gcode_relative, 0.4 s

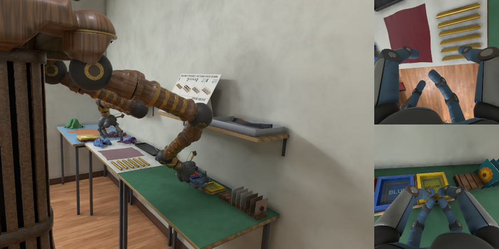R 774 -87 54, 75 -34 -56, -63 -62 -47, 18, tips 0 -19 179, 19 0 179, 0 19 179, -19 0 179. L 543 629 194, 30 17 -94, 49 -87 0, 123, tips 0 83 179, 70 0 179, 0 -60 179, 13 0 156. Base. Camera -209 -1042 627, 65 74 -17, 76 -65 5

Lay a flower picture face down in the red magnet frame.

T1 G91 G1 X-11.5 Y-17.1 Z15.2 A7.0 B-4.0 C-2.9 S17.3
T2 G91 G1 X0.0 Y0.0 Z0.0 A0.0 B0.0 C0.0 S123.0
